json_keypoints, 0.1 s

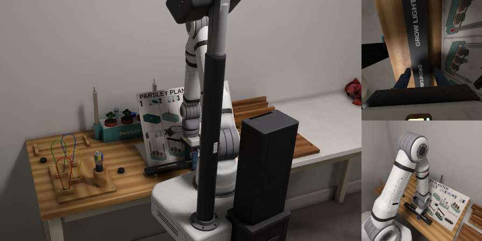R 330 -83 21, -11 2 -99, 98 -17 -12, 58. Base. Camera -875 784 984, 74 -50 -46, -55 -84 3
{"arm": {"points": [343.7, -85.6, 140.1, 291.8, -76.0, 25.5, 368.3, -89.5, 16.4]}, "base": [0.0, 0.0, 0.000]}

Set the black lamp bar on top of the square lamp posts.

{"arm": {"points": [343.5, -85.5, 138.0, 291.8, -76.0, 23.2, 368.4, -89.5, 14.3]}, "base": [0.0, 0.0, -0.001]}
